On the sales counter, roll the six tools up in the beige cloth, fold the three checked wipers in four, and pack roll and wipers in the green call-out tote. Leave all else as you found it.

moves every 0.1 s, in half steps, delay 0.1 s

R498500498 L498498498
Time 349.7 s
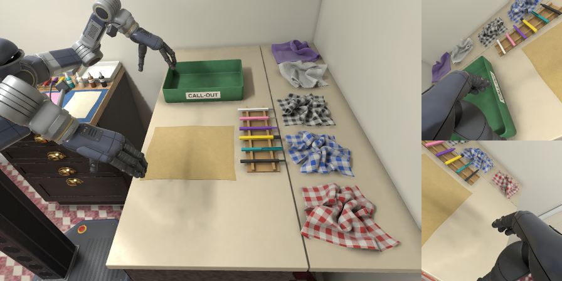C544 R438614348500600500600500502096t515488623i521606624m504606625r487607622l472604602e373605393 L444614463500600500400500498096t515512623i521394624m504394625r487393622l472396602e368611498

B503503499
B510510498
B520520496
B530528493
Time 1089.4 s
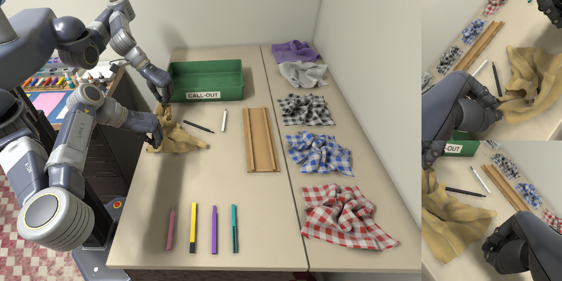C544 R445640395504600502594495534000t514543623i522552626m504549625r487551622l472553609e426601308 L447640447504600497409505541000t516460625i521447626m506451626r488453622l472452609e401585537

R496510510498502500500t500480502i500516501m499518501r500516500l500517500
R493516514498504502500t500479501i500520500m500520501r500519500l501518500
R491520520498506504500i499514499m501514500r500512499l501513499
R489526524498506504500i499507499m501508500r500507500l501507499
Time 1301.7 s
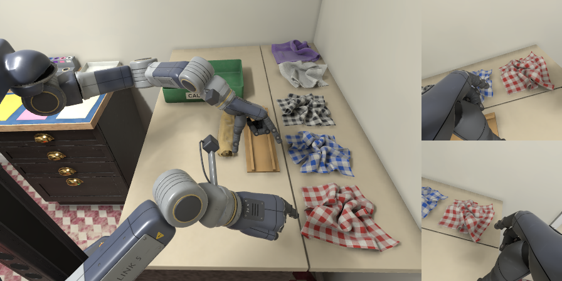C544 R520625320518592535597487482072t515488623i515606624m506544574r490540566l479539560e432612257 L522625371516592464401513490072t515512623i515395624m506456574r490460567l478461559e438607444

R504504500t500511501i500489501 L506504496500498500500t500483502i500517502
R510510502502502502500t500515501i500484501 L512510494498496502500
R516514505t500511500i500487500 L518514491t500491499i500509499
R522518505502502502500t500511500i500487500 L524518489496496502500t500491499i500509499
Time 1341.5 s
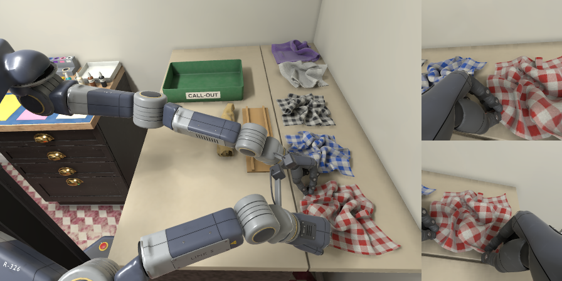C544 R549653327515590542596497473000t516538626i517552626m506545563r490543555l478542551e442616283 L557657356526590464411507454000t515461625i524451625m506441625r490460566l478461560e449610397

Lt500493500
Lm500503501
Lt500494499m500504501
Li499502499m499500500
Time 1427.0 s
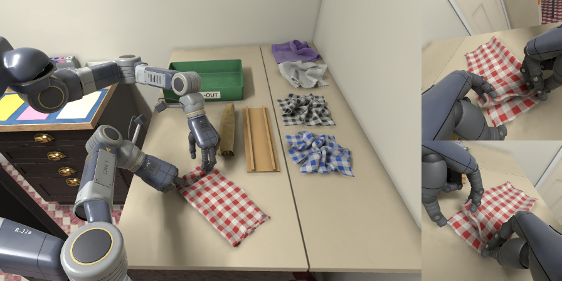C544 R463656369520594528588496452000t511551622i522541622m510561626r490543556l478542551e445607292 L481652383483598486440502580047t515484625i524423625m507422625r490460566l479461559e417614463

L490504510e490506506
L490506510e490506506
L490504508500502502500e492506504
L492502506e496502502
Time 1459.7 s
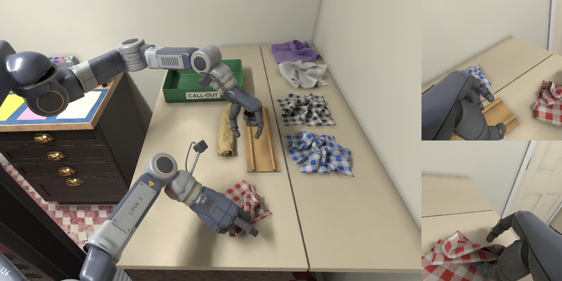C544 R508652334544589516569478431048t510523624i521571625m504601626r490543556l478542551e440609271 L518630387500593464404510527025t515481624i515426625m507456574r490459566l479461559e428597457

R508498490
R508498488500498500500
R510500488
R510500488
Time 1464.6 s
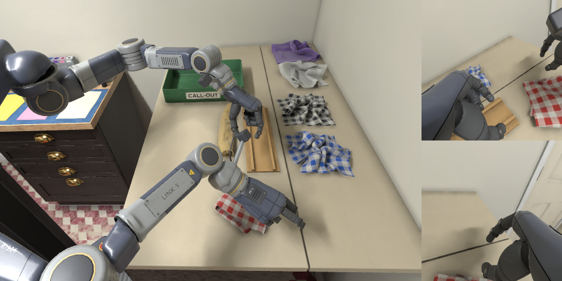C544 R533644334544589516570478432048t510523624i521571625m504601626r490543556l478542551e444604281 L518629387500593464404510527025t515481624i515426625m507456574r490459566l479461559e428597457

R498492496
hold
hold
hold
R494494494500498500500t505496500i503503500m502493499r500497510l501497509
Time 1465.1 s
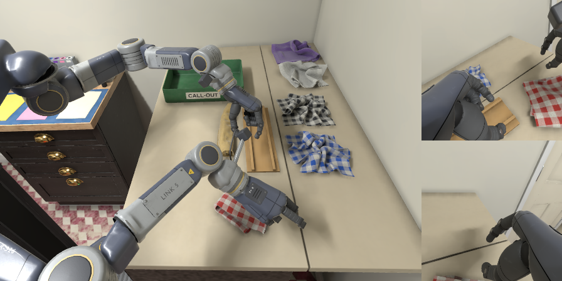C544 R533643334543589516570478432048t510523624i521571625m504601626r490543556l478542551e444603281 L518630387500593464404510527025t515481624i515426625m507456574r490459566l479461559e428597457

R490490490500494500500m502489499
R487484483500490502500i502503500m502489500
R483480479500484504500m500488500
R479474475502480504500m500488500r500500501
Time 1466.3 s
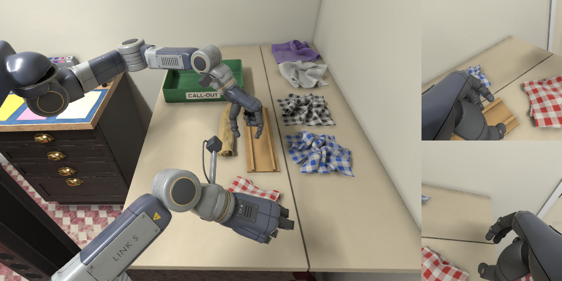C544 R520629320527591531593485466040t515520625i524574625m506577625r490540567l479539560e431598253 L518629387500593464404510527025t515481624i515426625m507456574r490459566l479461559e428597457

R477482481500482502500e479492475
R483486485500486502500
R486492491500492502500l500500499
R492496496
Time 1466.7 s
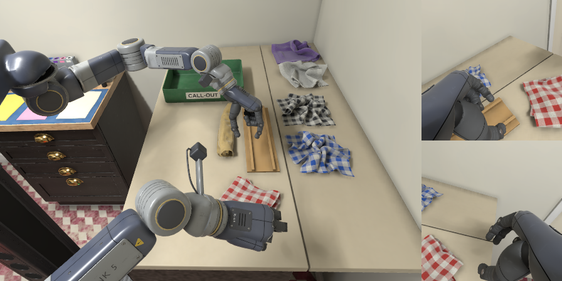C544 R515625316520592534597486480040t515519624i524574625m506575625r490540567l479539560e425597246 L518629387500593464404510527025t515481624i515426625m507456574r490459566l479461559e428597457

hold
hold
hold
B500503500
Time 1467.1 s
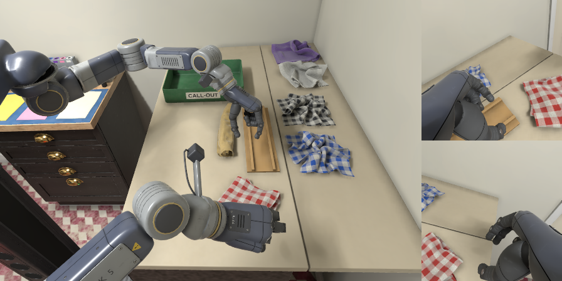C544 R514625315519592534597487481040t515519624i524574625m506575625r490540566l478539559e424597246 L518630387500593464404510527025t515481624i515426625m507456574r490459566l479461559e428597457

B500513500
B500526500
B500538500
R497496516498498500500 B500548500
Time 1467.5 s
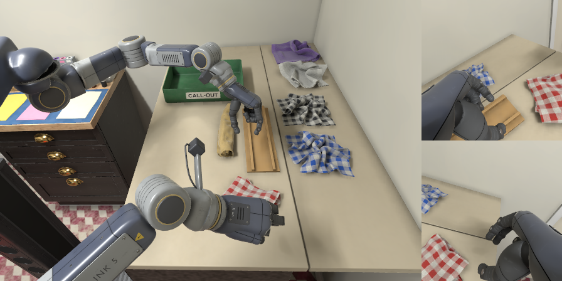C544 R515625321519592535597487481040t515519624i524574625m506575625r490540566l478539559e425597252 L518629393500594465404510527025t515481624i515426625m507456574r490459566l479461559e429597463

R498498510 B500555500
B500558500
B500557500
B500553500
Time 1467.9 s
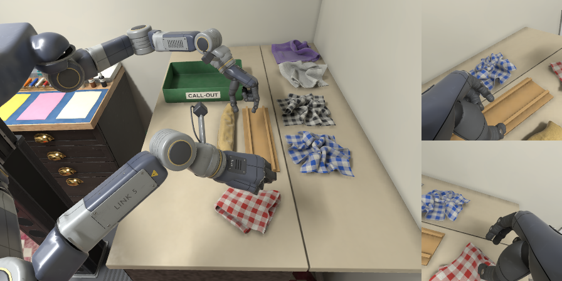C544 R516625348519592534597487482040t515519624i524574625m506575625r490540566l478539559e426597275 L519630420500593464404510527025t515481624i515426625m507456574r490459566l479461559e429597486

B500546500
B500537500
B500525500
B500511500
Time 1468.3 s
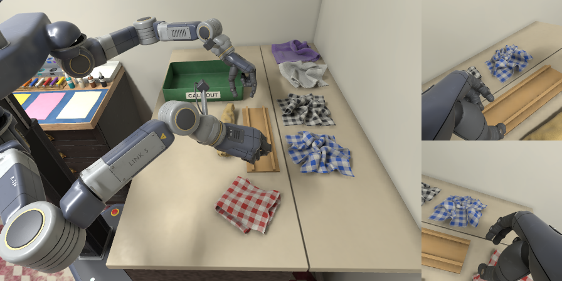C544 R516624368519592534597487482040t515519624i524574625m506575625r490540566l478539559e426597296 L520630439500593464404510527025t515481624i515426625m507456574r490459566l479461559e430597507

hold
hold
hold
hold
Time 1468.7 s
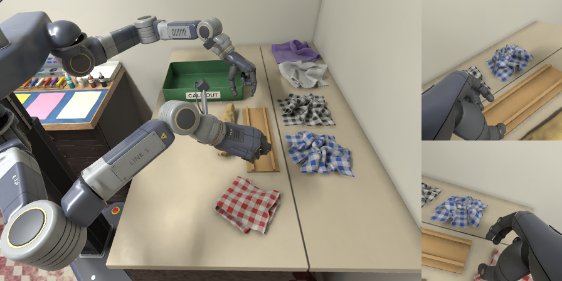C544 R516625367519592535597487481040t515519624i524574625m506575625r490540566l478539559e426597298 L520629438500594465404510527025t515481624i515426625m507456574r490459566l479461559e431597510

hold
hold
hold
hold
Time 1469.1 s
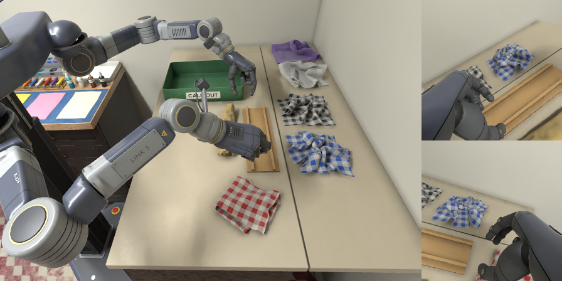C544 R516625368519592534597487482040t515519624i524574625m506575625r490540566l478539559e427597299 L520630440500593464404510527025t515481624i515426625m507456574r490459566l479461559e430597510

hold
hold
Lt500502501i500497501m500500503
Lt500510502i501487502m499501516
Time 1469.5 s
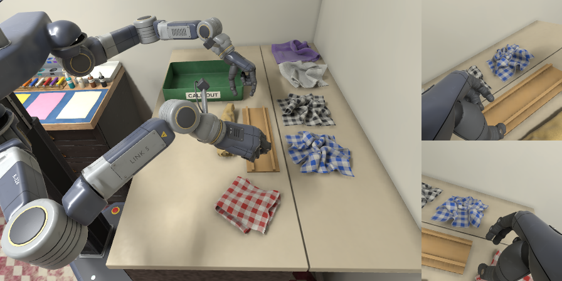C544 R516625368519592534597487482040t515519624i524574625m506575625r490540566l478539559e427597299 L520630440500593464404510527026t515481624i515425626m507456574r490459566l479461559e431597510

Lt500521501i504478501m498484538
Lt500527498i507474498m499452547
Lt500522497m501439534
Li505490497m502459515
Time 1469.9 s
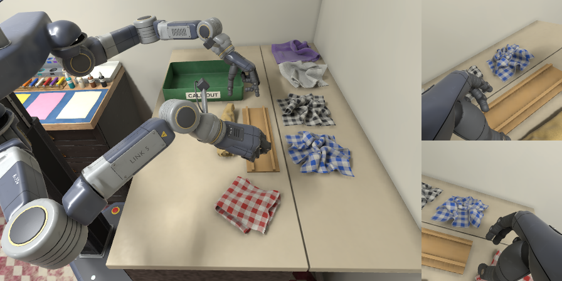C544 R516625368519592534597487482040t515519624i524574625m506575625r490540566l478539559e427597299 L520630439500593464404510527074t515504625i520400626m505430620r490459566l479461559e431597510

Li503496499m501476501
hold
Rt500503500i500498500m500498500 Lt500498501i501504501m500501499
R502502500t500505500i500496500m500495500 L502500496500498500500t500490501i500515501m500510499
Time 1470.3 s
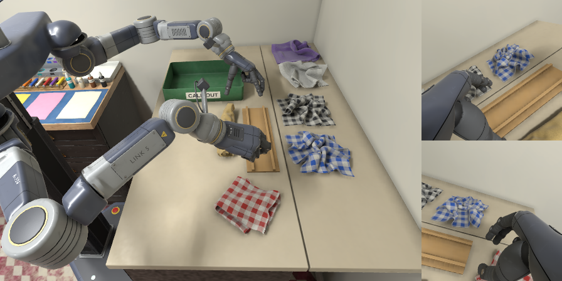C544 R516625368519592534597487482040t515519624i524574625m506575625r490540566l478539559e427597299 L520630440500593464404510527096t515512623i524394624m506395626r490459566l479461559e431597510

R510504502498500498500i500496500 L506502492498496500500t500489501m500511500
R522510505498502496500t501507499r500500499 L515508487498494500500t500487501i500511500m500512500
R534516507498502494500t500501500 L521512479496490500500i500512500m500512500
R544522508496502492500t500507498i500497499m500496499 L529516471496486500500t500495499i500513500m500512500
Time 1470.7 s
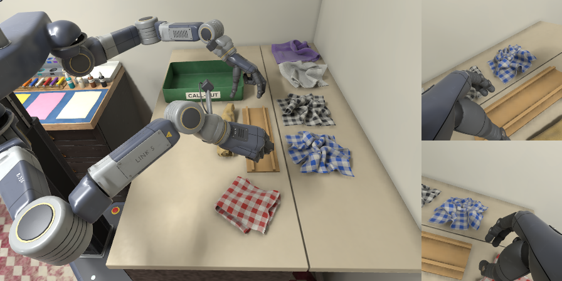C544 R520626369521592533597485481029t515526624i524570625m506570625r490540566l478539559e428598300 L523631437501593463403510523075t515499626i524410625m506409625r490459566l479461559e432598508

R550526508494504490500t500498500i500499500m500499500 L535518467494482500500t500497498i500512500m500512500
R554524508496504490500e527512535 L537518463494482500500t500492499i500512500m500512500
R554524510496504490500t500496501i500501501m500502501e527510537 L537518463494482500500t500489500i500505500m500511500
R554526510494504490500e530512543 L537518463494480498500t500488500i500505500m500505500
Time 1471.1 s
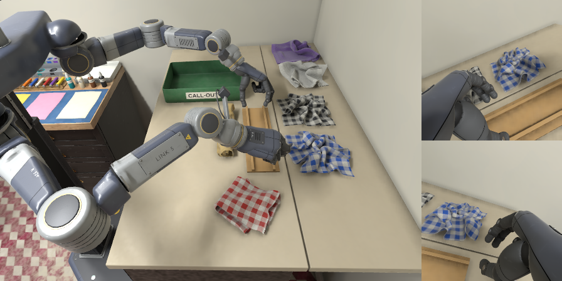C544 R534633371529591529595477479029t515525624i524569625m506569625r490540566l478539559e435601309 L532636429506591459401511508049t515490624i524427625m506426625r490459566l479461559e439598499

R554526510494504490500e526516543 L537520463494480500500t500489500i500503500m500504500
R552524510496504490500e526514545 L537516465494482500500t500499500i500502500
R548524508496504490500e524512545 L533518469496484500500t501489498i499508499m500508498r500500499l500500499
R542524508496504490500 L529518473496486500500t500496500i500501500m500501500r500501500l500501500
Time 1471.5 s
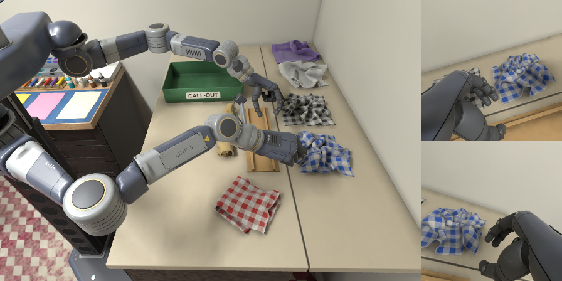C544 R545638373534590526593471478030t515524624i524569626m506569626r490540566l478539559e439603316 L540640422511589456401510495038t515482624i524429625m506429625r490459566l479461559e444599492

R536522507496502492500 L525518477496490498500
R532522505496502494500 L523520483498492500500t499500501r500500501l500500501
R528518503498502494500 L521518487498492500500
R524518503498502494500 L519516487498494500500m500499500
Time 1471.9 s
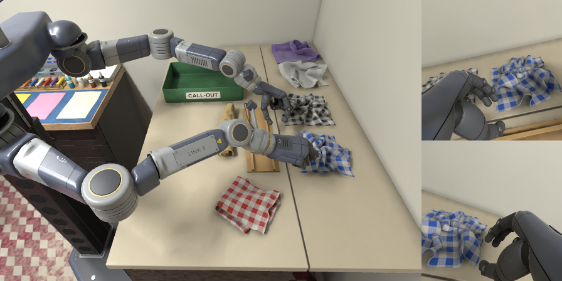C544 R554644374539589523591466477030t515524624i524569626m506569626r490540566l478539559e443606324 L547644417514588455401510487032t515477624i524430625m506430625r490460566l479461560e448601483

R522520503498502494500 L517518487498494500500
R522520505498502496500 L517518487498494502500e510508460
R522518505498502496500 L517518487498494502500e510506458
R520518503498502496500 L516514489498494500500
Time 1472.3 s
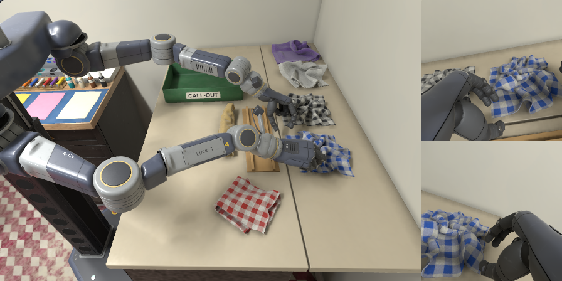C544 R560648375542588521590462477030t515524624i524569626m506569626r490540566l478539559e444609331 L552649414515588454402508483032t515477625i524430625m506430625r490460566l479461560e450603476

R518516503496502496500 L512512490
R512510502 L506508492500498500500
R504504502 L502506496500498500500
R500500500500500498500
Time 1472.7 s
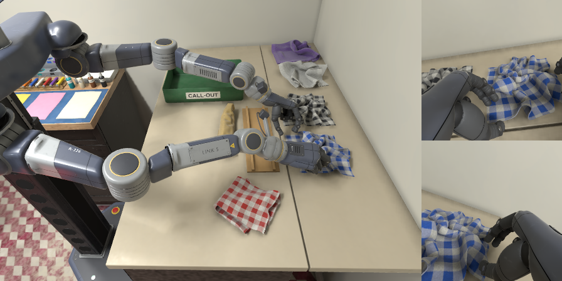C544 R564652375544588519589460476030t515524624i524569626m506569626r490540566l478539559e446610338 L555651412516587454402508480032t515477625i524430625m506430625r490460566l479461560e451604470

hold
hold
R494498500
hold
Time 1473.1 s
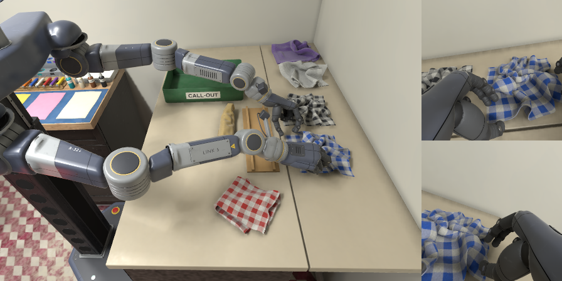C544 R565652375545587519588460477030t515524624i524569626m506569626r490540566l478539559e446610339 L555652412516587454402508480032t515477625i524430625m506430625r490460566l479461560e451605469

hold
L496496502
hold
hold
hold
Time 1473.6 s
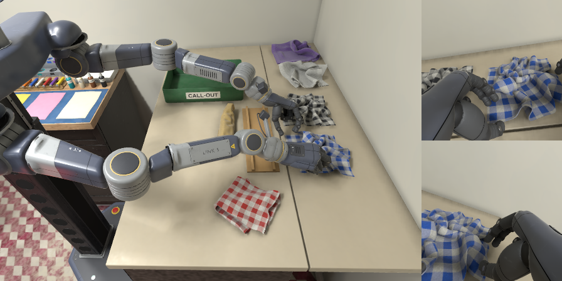C544 R565652375545587519588460477030t515524624i524569626m506569626r490540566l478539559e446610339 L555651412516587454402508480032t515477625i524430625m506430625r490460566l479461560e451605469

R496500500
R496502500
R494506502
R494506500
R496506500
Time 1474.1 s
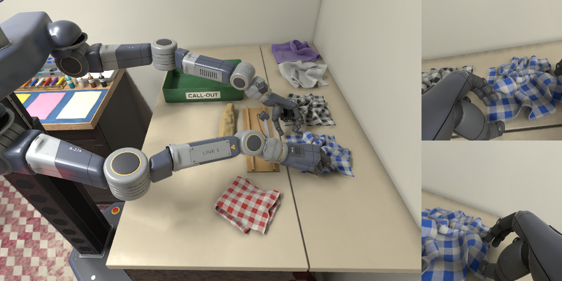C544 R565653375545587519588460477030t515524624i524569626m506569626r490540566l478539559e446611339 L555651412516587454402508480032t515477625i524430625m506430625r490460566l479461560e451605469

R496506500
R496506502
R496506500
R494508500
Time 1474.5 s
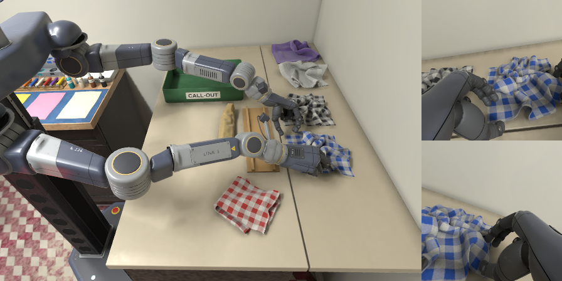C544 R565655376545587519588460477030t515524624i524569626m506569626r490540566l478539559e446612341 L555652412516587454402508480032t515477625i524430625m506430625r490460566l479461560e451605469

R494508500500502498500
R494506500
hold
R496498500t499497501
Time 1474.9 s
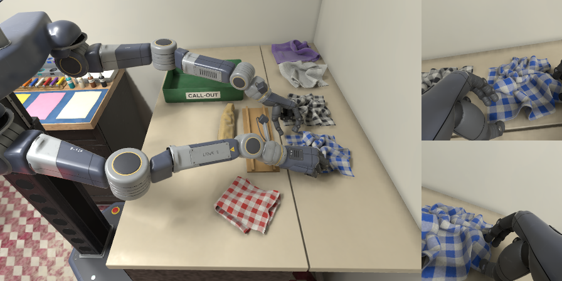C544 R565656376546587519588459476028t516527624i524569626m506569626r490540566l478539559e446612341 L555651412517587454402508480032t515477625i524430625m506430625r490460566l479461560e451605469

hold
Rt499496501
hold
hold
Rt499496500
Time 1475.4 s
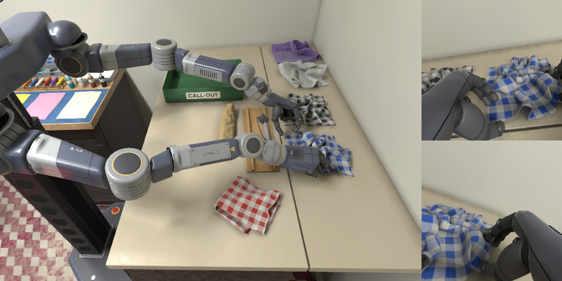C544 R565655376546587519588459476029t515526624i524569626m506569626r490540566l478539559e446612340 L555651412516587454402508480032t515477625i524430625m506430625r490460566l479461560e451605469

hold
R494502498500498502500
R492502496
R490502494500498502500t498495501
R488504492500498504500
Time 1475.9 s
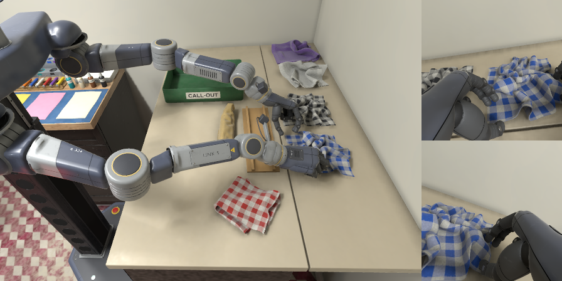C544 R564656375545587520589460477029t516525624i524569626m506569626r490540566l478539559e446612340 L555651412516587454402508480032t515477625i524430625m506430625r490460566l479461560e451605469

R484504489500498506500
R484506487500496506500
R485508485500496506500t497494501
R485510485500496506500t497493501
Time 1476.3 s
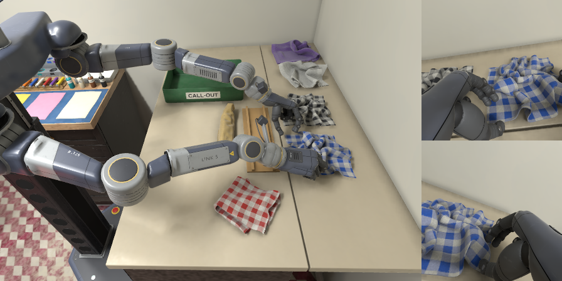C544 R562656373540589521591464479028t517527624i524569626m506569626r490540566l478539559e445612336 L555651412517587454402508480032t515477625i524430625m506430625r490460566l479461560e451605469

R485510485500496506500t496492501
R483510485500496506500
R482512487500496508500t495491501
R482512487500496508500t494490501
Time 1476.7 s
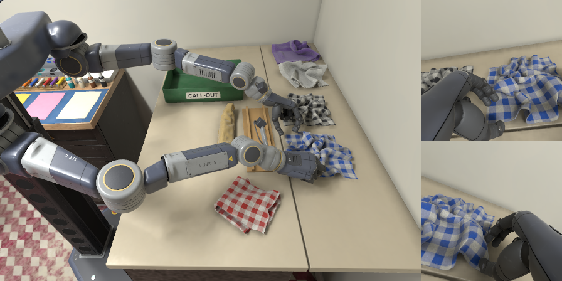C544 R559656371536590523593467481027t517528624i524569626m506569626r490540566l478539559e444613332 L555651412517587454402508480032t515477625i524430625m506430625r490460566l479461560e451605469

R482512487500496506500t494488501
R480512487500496506500t493488501
R478512489500496508500t493487501
R480514489502496508500t493486501
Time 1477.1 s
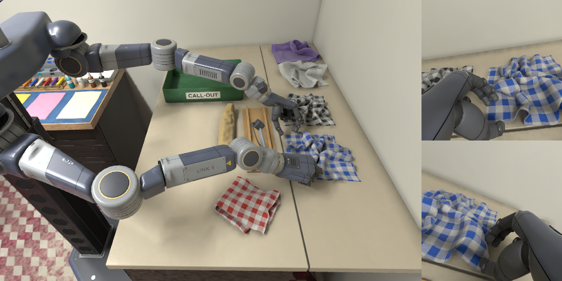C544 R556656369531592525595472484026t516528624i524569626m506569626r490540566l478539559e443613328 L555651412516587454402508480032t515477625i524430625m506430625r490460566l479461560e451605469

R480514489500496506500t493485501
R480514487500496506500
R478514487500496508500t493484502
R480514489500496508500t493485501
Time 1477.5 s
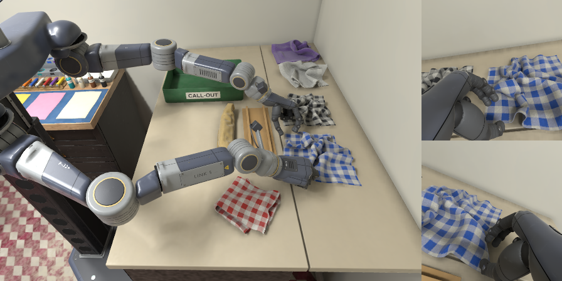C544 R553657367527593526596476487028t515526624i524569626m506569626r490540566l478539559e442613325 L555651412517587454402508480032t515477625i524430625m506430625r490460566l479461560e451605469

R482514491500496506500t493484501
R484514491500496504500
R486514493500498504500t494485501
R490514494
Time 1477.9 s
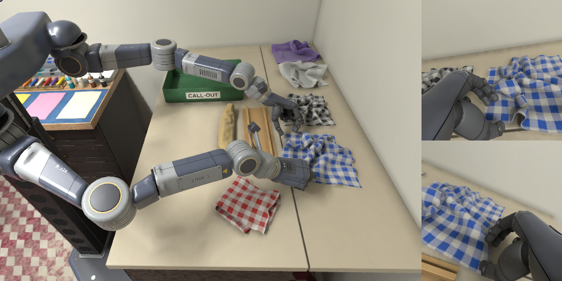C544 R550656366523593528597479489030t515524624i524569626m506569626r490540566l478539559e440614322 L555651412517587454402508480032t515477625i524430625m506430625r490460566l479461560e451605469

R492514496
hold
hold
R494512498 L498500500
R494510498498498502500 L498502500
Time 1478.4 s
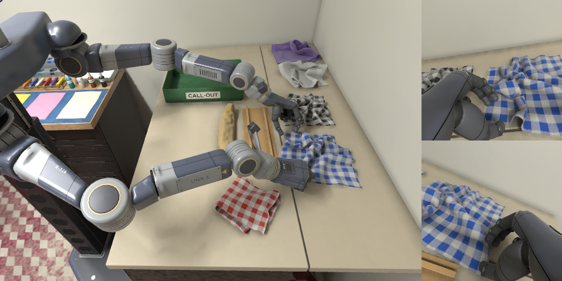C544 R550656366523593528597480489031t515523624i524569626m506569626r490540566l478539559e440614322 L555651412517587454402508480032t515477625i524430625m506430625r490460566l479461560e451605469

R496508498t495488501 L498504498
R496504498498498504500 L500506498500500498500
R496498498t495490501 L500506498500498498500
R496496500500498502500t496493500 L498506500
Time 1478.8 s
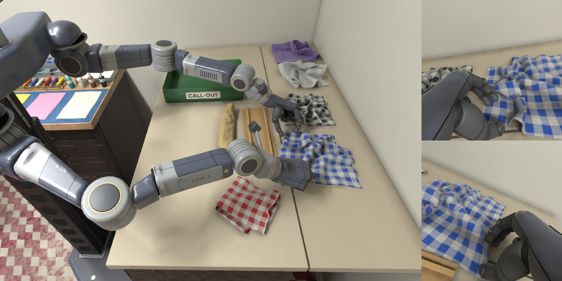C544 R549656366520594528598482491036t513518625i524569626m506569626r490540566l478539559e440613322 L556653412517587454402509480032t515477625i524430625m506430625r490460566l479461560e451605469

R496492500500496504500t498497500 L498506500500500498500
R496490502500496504500t500501500 L498506500500500498500
R496492506500496504500t503506500 L498506500500498498500
R494496508500494506500t504509499 L500506500
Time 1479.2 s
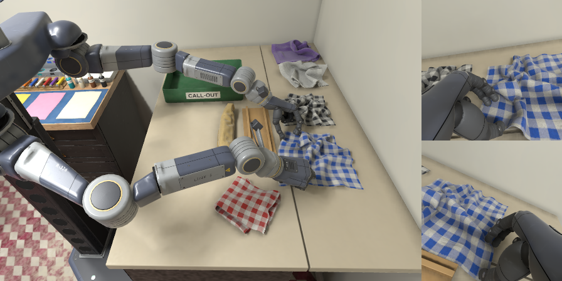C544 R549655366516595528599486493039t511516626i524569626m506569626r490540566l478539559e441612324 L556655412519587454403510479032t515477625i524430625m506430625r490460566l479461560e451606468

R494498510500492508500t504508499 L500504500
R494500512500492510500t502506499 L500502500
R492500512500492510500 L500502500
R492500512500492510500
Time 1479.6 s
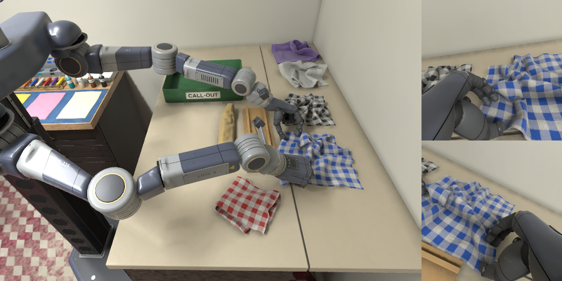C544 R548655368508596528600492499031t514523625i524569626m506569626r490540566l478539559e443611327 L557656412519587454403510478032t515477625i524430625m506430625r490460566l479461560e451607466

R492502510500494508500 L498500500
R494504508500496504500 L500500500
R496504504500498502500 L498502502
R496504502 L496502500
